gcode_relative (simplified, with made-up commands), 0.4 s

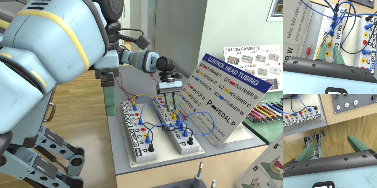R 299 -382 311, 0 0 -100, 0 -100 0, 110. L 588 -131 82, 1 -58 -81, -100 -2 1, 23. Base. Camera 287 -776 525, 21 86 -47, 97 -23 1

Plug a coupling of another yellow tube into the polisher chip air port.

T2 G91 G1 X-6.7 Y29.4 Z66.5 A8.3 B0.2 C22.4 S23.4
